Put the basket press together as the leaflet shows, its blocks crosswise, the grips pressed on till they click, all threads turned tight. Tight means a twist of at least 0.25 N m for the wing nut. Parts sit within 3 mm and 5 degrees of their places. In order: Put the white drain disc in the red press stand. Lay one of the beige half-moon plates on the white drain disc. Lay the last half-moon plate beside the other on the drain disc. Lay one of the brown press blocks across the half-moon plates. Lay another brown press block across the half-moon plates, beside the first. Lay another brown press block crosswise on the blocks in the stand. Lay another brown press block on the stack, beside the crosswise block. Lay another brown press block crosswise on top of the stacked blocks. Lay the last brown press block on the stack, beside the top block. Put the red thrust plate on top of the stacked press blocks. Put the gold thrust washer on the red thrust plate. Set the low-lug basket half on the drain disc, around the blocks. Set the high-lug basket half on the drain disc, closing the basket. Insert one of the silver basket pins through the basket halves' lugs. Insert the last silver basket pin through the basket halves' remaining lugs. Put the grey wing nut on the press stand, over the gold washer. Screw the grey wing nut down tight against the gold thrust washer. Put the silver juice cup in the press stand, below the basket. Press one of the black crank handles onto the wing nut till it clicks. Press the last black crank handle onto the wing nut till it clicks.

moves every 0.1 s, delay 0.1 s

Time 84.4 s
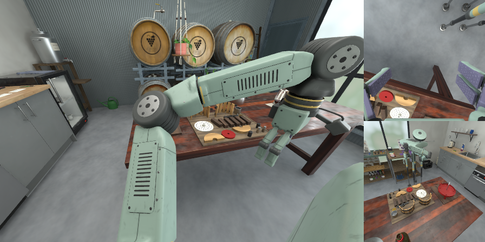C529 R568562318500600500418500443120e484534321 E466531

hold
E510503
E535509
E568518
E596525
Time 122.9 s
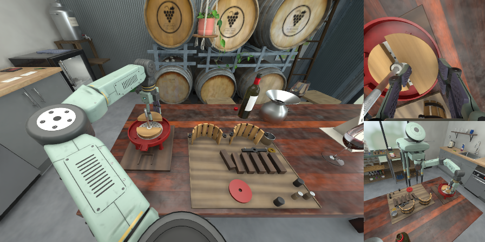C538 R460600387500600500543500590052e433546301 E500540

R500513497
R499511498
R500507499500500500510
R500503500500500500506
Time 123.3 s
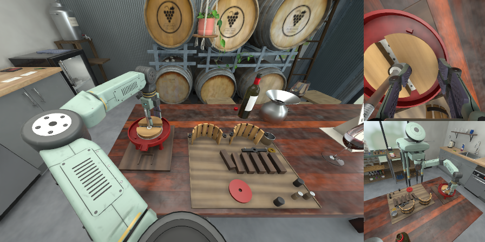C538 R460605385500600500543500590052e431549299 E500540

hold
hold
hold
hold
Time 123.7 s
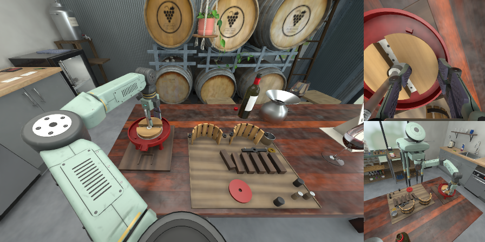C538 R460606385500600500543500590054e431549299 E500540

R500500500499499500500
R498499501496494502500
R497497503493488503500
R496497503491486503500
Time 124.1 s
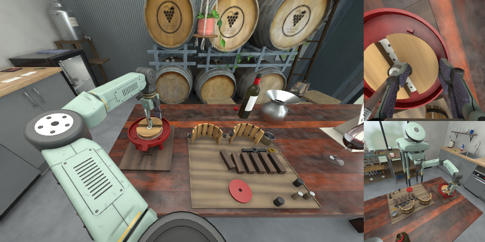C538 R459606385499600497540503592059e432549301 E500540

R495497503490486503500
R495497503490486503500
R496497503491486503500
R495497502490486502500
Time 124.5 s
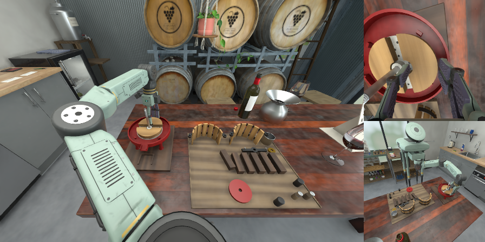C538 R457605386497599483520517597059e439548309 E500540

R495498502490487501485
R497499501494492500500
R499501499
R499500494
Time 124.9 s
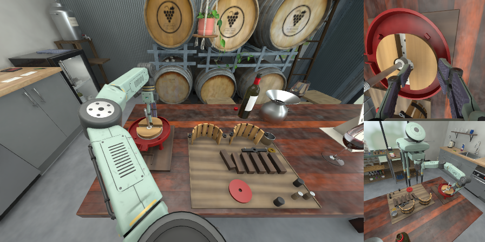C539 R456604387500596471502529596052e446550315 E500540

R500500491
R500500491
R500500494
R499500497
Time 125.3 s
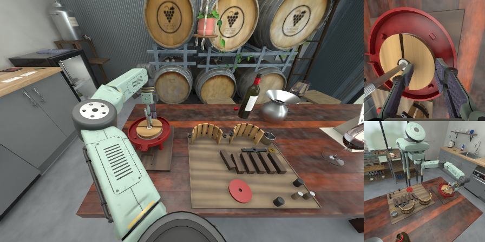C538 R456604384500596471502529596044e443550313 E500540

R500500499
hold
hold
R500483505503499500500
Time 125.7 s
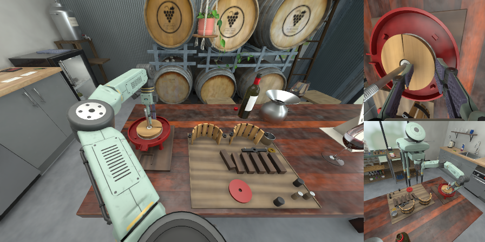C538 R455604383500596471502529596044e442549312 E500540

R500465509507499500500
R501452509511500500500
R501449507514500500500
R502446504516500500500
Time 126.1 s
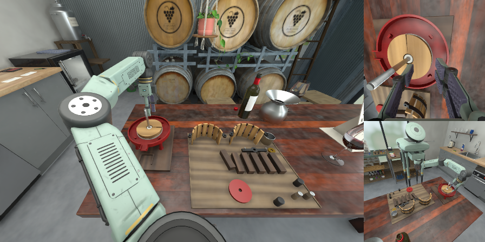C538 R456589387500598482502518598044e443543310 E500540

R507451499515502500500
R525473489509510499500e489492482
R543496481504518499500e487506491
R551512478501521500500e490510496
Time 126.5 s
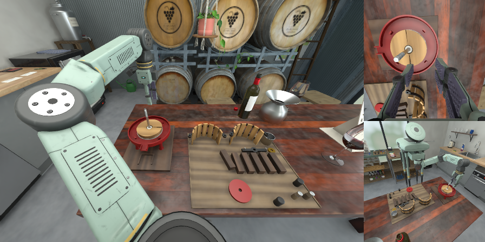C538 R463573384500600500511500599044e440534301 E500540

R552516477500520500500
R554518476499521499500
R553519476499521499500
R552519477499520499500
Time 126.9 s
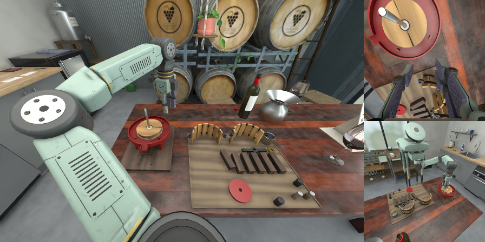C538 R485579375499600501541499591044e438537299 E500540

R553520476499520500500
R553520476499521500500
R552519477499520499494
R552518477499520499500
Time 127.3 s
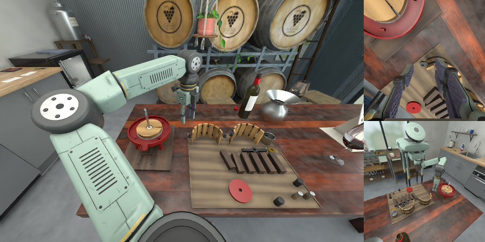C538 R507588365499600501566500575044e440538304 E500540

R553519476499521499491e518510523
R551519477500520499500e520510523
R551519478500520499500e525508524
R551519477500520500500e529507524
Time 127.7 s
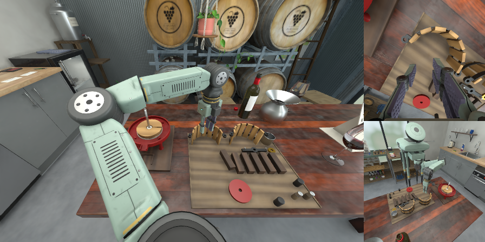C538 R530596355500600500585500552033e448542313 E500540

R549519478500519500500e531508523
R540524482500515499500
R530527487500511499500
R519523491500508499500
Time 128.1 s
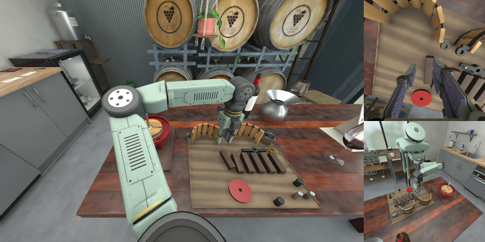C538 R549605347500600500596500529033e461545323 E500540

R512515494500505499500
R505507498
R502502500
R500500500500500500500
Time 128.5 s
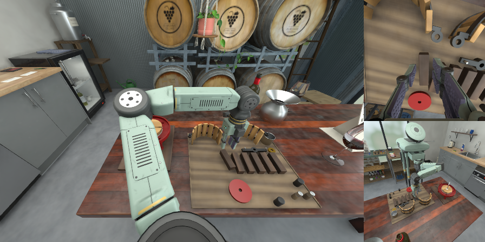C538 R553611345500600500597500523033e465548326 E500540

R500500500
hold
hold
hold
R499500500
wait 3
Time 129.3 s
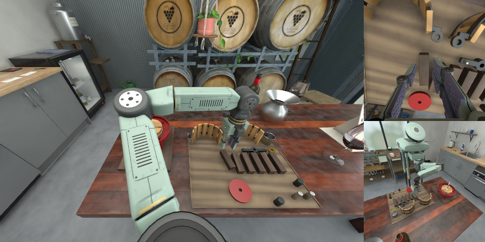C538 R553611345500600500597500523033e465548326 E500540

R500514500
R499526499
R499529499
R499524500
